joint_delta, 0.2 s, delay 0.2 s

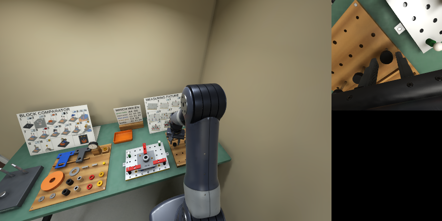R joints 7 33 100 0 46 -164, 456 -47 67, 0 0 -100, 40 92 0, 38. Torso joints 545. Base. Camera 24 131 706, 76 -20 -61, -25 -97 0

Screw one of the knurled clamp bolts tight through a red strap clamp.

R500517506500477500500 B500500500
